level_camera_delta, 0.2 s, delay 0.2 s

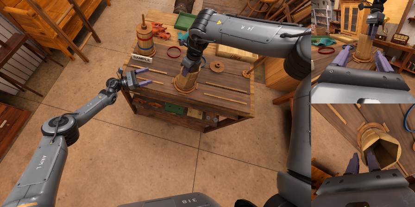R 173 559 405, -1 100 -1, 73 2 68, 28. L -42 585 401, 96 -11 25, 25 0 -97, 74. Base. Camera 1594, 0 93 36, 100 0 0

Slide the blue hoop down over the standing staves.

R500497500500500500507 B500500500
